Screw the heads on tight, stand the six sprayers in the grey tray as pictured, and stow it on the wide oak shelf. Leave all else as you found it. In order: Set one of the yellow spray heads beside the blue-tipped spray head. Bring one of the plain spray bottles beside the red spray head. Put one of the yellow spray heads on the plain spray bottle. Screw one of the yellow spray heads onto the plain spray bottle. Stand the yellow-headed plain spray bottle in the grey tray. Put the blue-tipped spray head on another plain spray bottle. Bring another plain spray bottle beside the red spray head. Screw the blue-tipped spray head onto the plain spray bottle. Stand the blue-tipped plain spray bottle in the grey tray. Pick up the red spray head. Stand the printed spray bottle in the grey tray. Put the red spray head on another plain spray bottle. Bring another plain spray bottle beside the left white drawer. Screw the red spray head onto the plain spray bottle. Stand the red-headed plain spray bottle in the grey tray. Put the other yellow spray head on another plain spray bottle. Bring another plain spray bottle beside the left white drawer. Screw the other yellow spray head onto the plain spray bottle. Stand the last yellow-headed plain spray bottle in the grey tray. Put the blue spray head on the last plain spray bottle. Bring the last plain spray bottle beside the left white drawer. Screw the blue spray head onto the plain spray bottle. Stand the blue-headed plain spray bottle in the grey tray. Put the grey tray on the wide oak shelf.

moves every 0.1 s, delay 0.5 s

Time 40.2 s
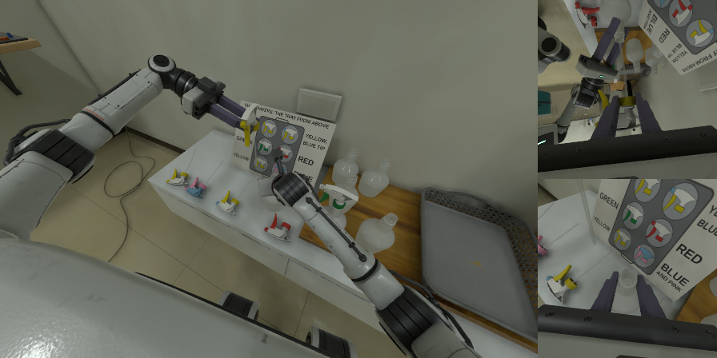C547 R506626359490570570599500514037e560598256 L492571360586542471533499595032e405556312

hold
hold
R500502500 L502500499
R499505500502500500500 L506500498
R500511501504500500500 L512500497499501501500
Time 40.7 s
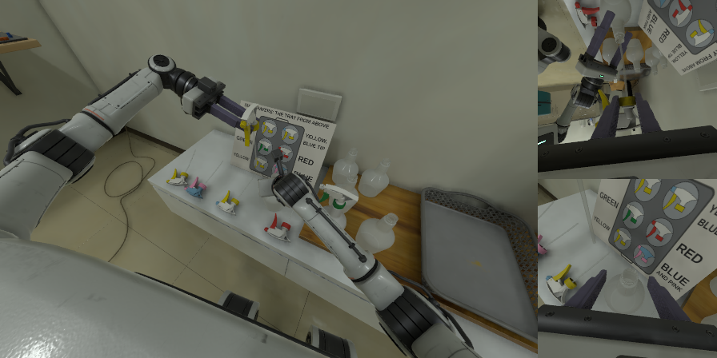C547 R507627359490570570599500514106e561598255 L492571360586542471533499595032e405556312

R500517501506500501500 L518499496
R500520501507500501500 L522499495499501502500
R500521500507500501500 L522499495498501502500
R500519500507500501500 L519499496
R500515500506499501500 L515500497499501500500
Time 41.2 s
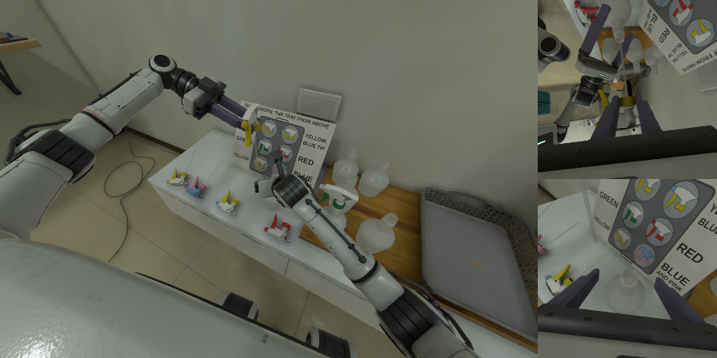C547 R506628359490569572599500514114e561599254 L494571359586542471533500595032e407556313

R500512500504499501500 L512500497
R500508500503500501500 L508500498
R500504500 L504499499500500501500
hold
hold
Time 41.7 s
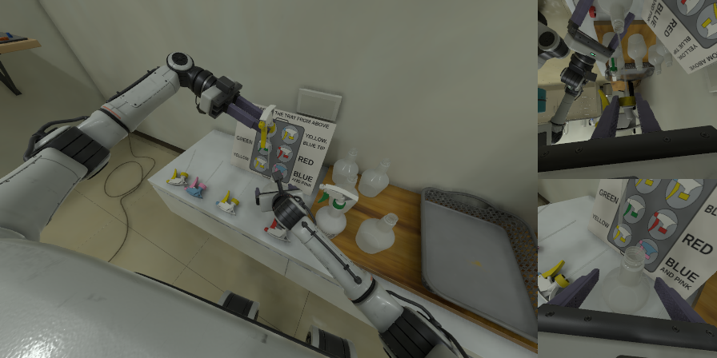C547 R506639359489559580599500515114e561604246 L505571357584544468535503594032e412557315

hold
R500500500500500500468 L500504500499498499500
L500509500499497499500
L500516499500498499500
L500521500e495506495
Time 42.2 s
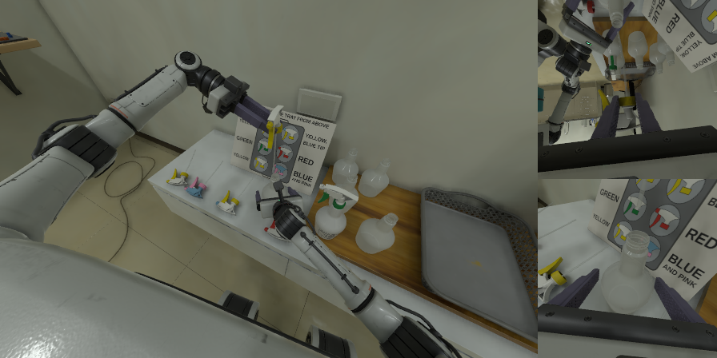C547 R507642359488556582599500515114e561605245 L508571356583544467535504593032e414556316

L499528500500499500500
L499532499
L500535499
L500534499
L500533498
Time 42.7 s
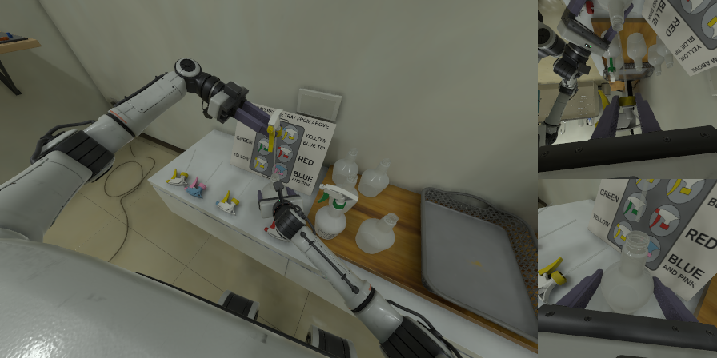C547 R507642359488556582599500515093e561605245 L508576356585543469533504594032e411559314

L500531498
L500527499
L500522500
L500518501
L500513500
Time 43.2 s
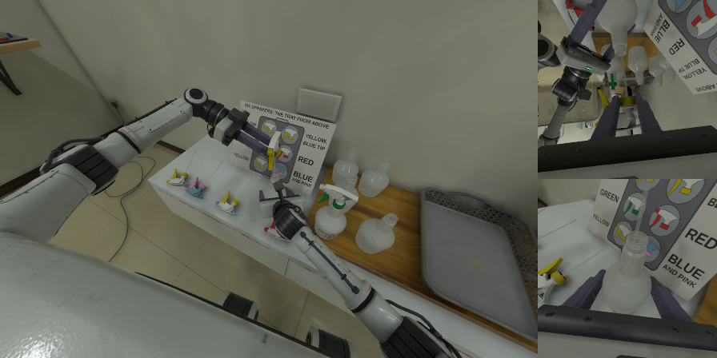C547 R507642359488556582599500515088e561605245 L508594355585543470532504595032e412567312

L500509500
L500506500
hold
hold
hold
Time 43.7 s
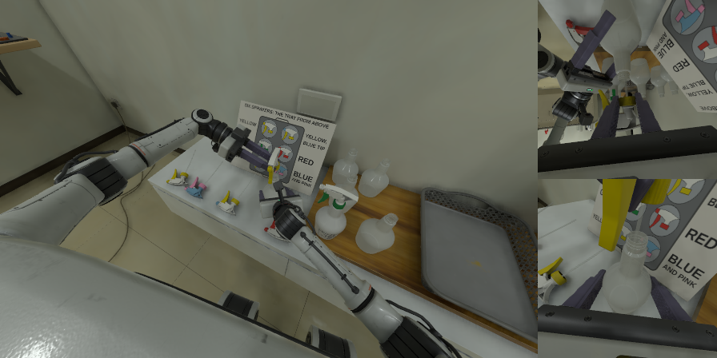C547 R507642359488556582599500515088e561605245 L508607355585543470532504595032e414571310

L500502499499499498500
L500505497499499496500
L500509498
L500512499
L501512500
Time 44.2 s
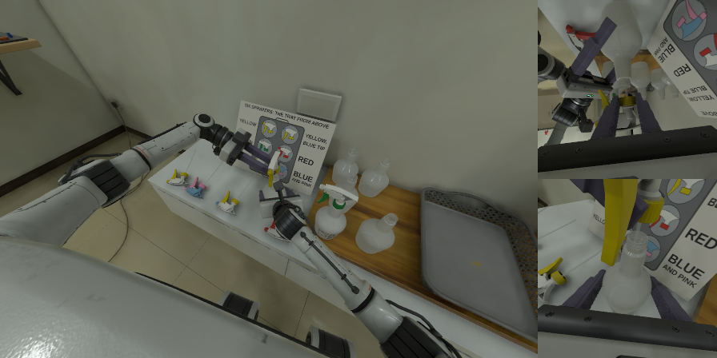C547 R507642359488556582599500515088e561605245 L508609355585543470532504595032e414572310

L501510500
L500506500
L499504500
hold
hold
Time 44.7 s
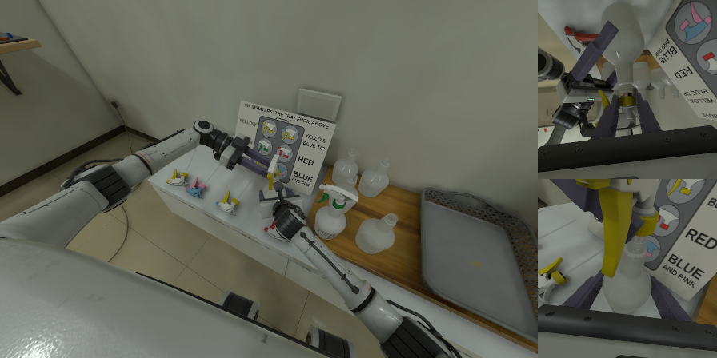C547 R507642359488556582599500515088e561605245 L508613354587540470531504595032e415575309

hold
L500500500500500500510
L500500500500500500507
hold
hold
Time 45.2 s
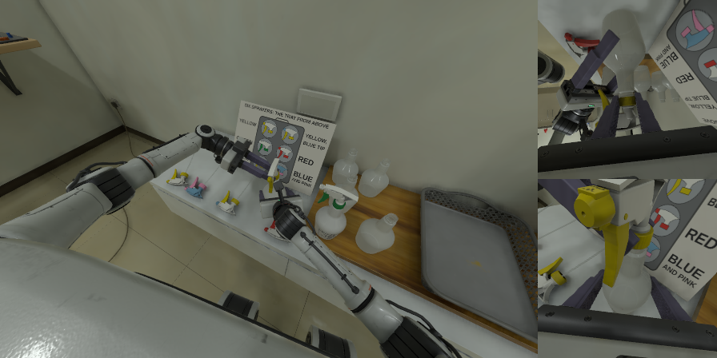C547 R507642359488556582599500515088e561605245 L508616354587540470531504595032e416576309

L495497502
L487493505e495493502
L481490507502501500500e493489504
L481488507506503501500
L485486504513508502500
L492483499521514504500
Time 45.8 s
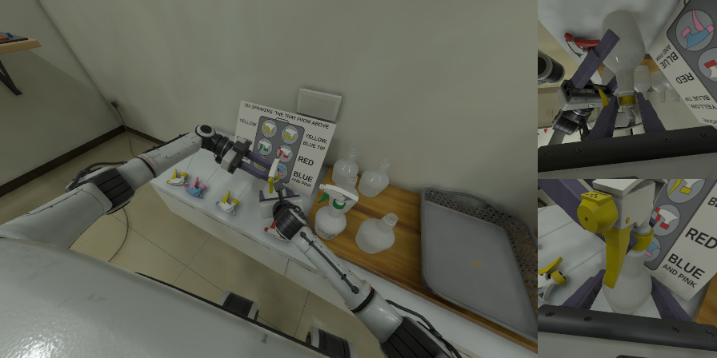C547 R507642359488556582599500515088e561605245 L507615354587540470531504595039e415575309

L497483497526518505500
L500484496528520505500
L501485495528522506500
L502486496528523508500
L503489496527523510500
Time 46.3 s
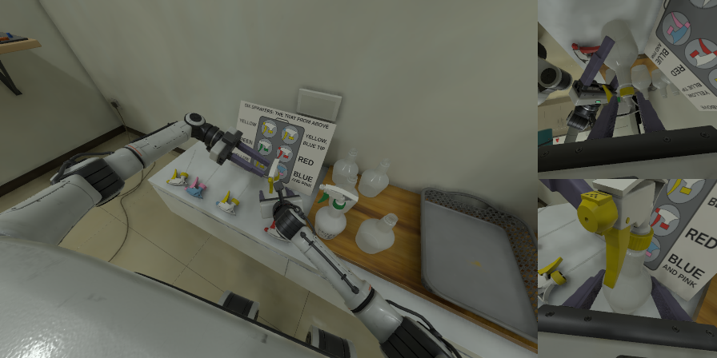C547 R507642359488556582599500515088e561605245 L499608357582549469543487590039e412569311

L504491497525523511500
L506493497524524513500
L507495498523524515500
L509497499521523517500
L511499501519522520500e533479512
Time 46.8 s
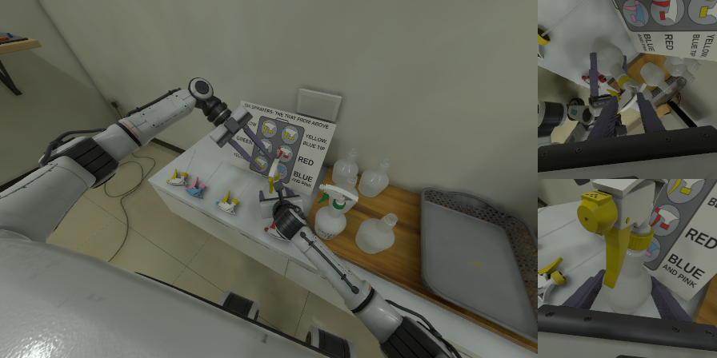C547 R507642359488556582599500515088e561605245 L500600355560575472576456548039e413559315

L511501501516520520500e537479511
L510503501512517519500e538482508
L508510501508512515500e531493504
L505519501504507509500e519503501
L502522500501503504500
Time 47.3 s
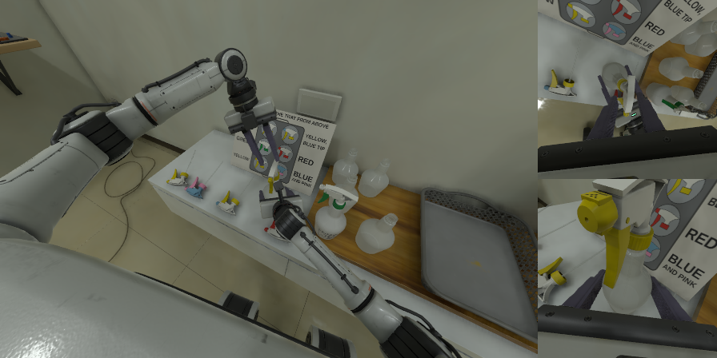C547 R507642359488556582599500515088e561605245 L504598354524596489596475491039e427549321

L501518500
L500512500
hold
hold
hold
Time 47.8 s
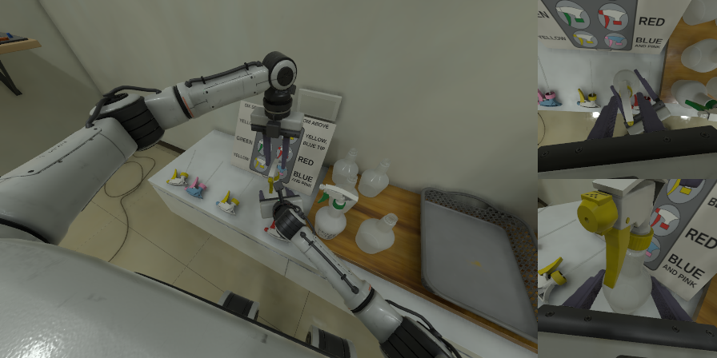C547 R507642359488556582599500515088e561605245 L507605354500600499595500469039e440547323

L498500500501498499461
L497500501501497499500
L497500501
L499499500500501500500
L500499500500512500500
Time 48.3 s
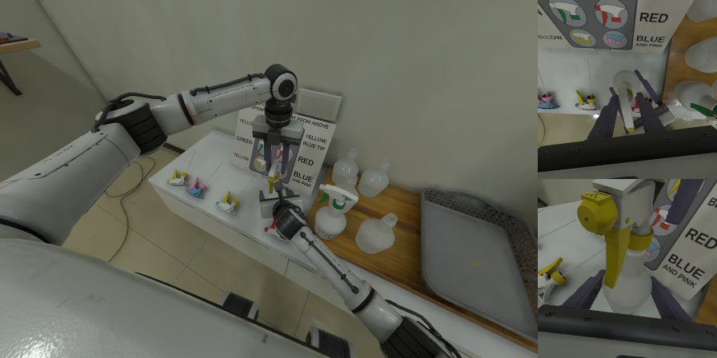C547 R507642359488556582599500515088e561605245 L507608354500600499595500470039e440548323

L501500500500526500500
L500500500501540501500
L500500500501550501500
L500500500500554500500e500495501
L500500500500555501500
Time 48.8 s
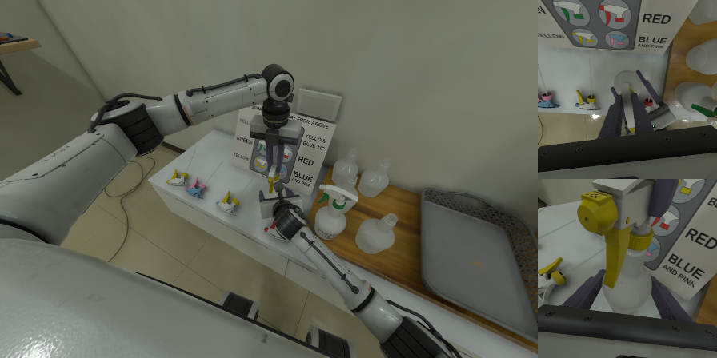C547 R507642359488556582599500515088e561605245 L506608355501600500594499465015e438548323

L500500500501555501500
L500500500501555501500
L499500500500555501500e499495500
L499500500500556501500
R500500500 L499500500501556501500
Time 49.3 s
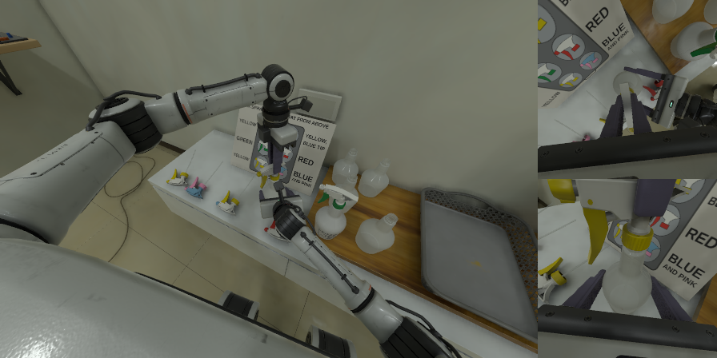C547 R506642359488556582599501515088e561605245 L507608355501600500530500405015e438547323

L500501500501555502500
L500500500501555502500
L500500500501555501500e502495501
L499500500501555501500
L499500500501555501500
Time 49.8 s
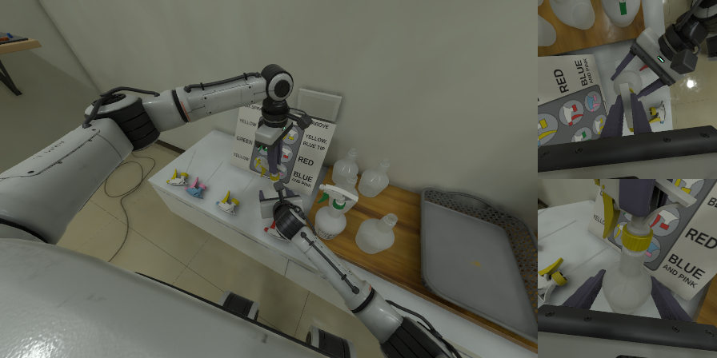C547 R506642359487556582599501515088e561605244 L507608355502600500432501427015e438546323

L499500501501555501500
L500500501501554501500e500494500
L500500501501545501500
L500500500502533501500
L500500500501518501500
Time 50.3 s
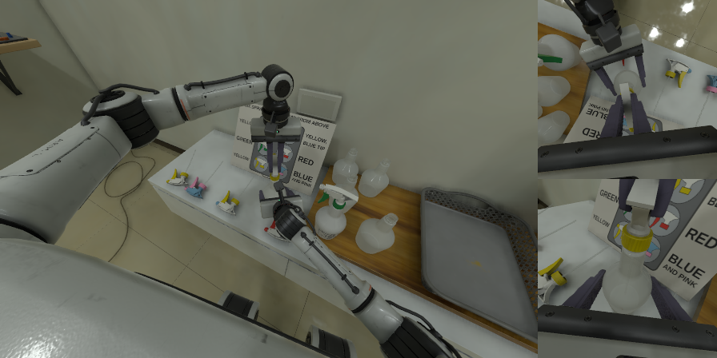C547 R506642359488556582599501515088e561605245 L507608354501600500403501522015e438544323

L500500501501506501500
hold
L499500501501500500500
hold
hold
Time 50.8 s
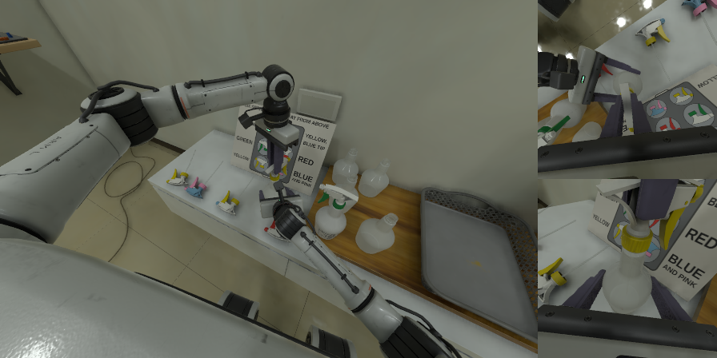C547 R506642359488556582599500515088e561605245 L507608354501600500441501581015e438543323

R500500500500500500522
hold
hold
hold
hold
